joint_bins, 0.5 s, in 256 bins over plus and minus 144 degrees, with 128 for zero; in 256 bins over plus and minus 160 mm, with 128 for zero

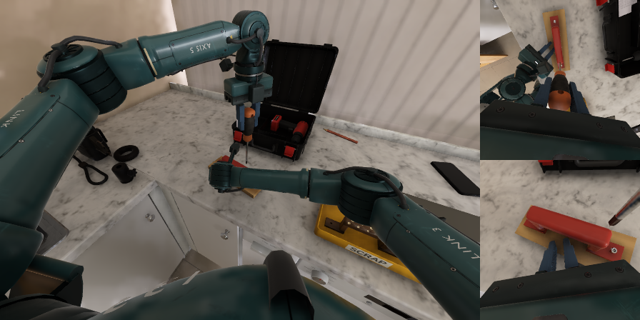R joints 71 -7 -100 72 -149 71 89, 530 136 34, 67 9 -74, 11 -99 -2, 14. L joints 102 19 -88 72 -80 98 94, 531 79 260, -1 -2 -100, 65 -76 1, 32. Torso joints 491. Base. Head 11 43. Camera 110 16 515, 72 15 -68, 20 -98 0

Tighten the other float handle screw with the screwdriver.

128 128 128 128 128 128 128 33 127 127 125 131 128 123 179 0 128 128 128 128 128 128
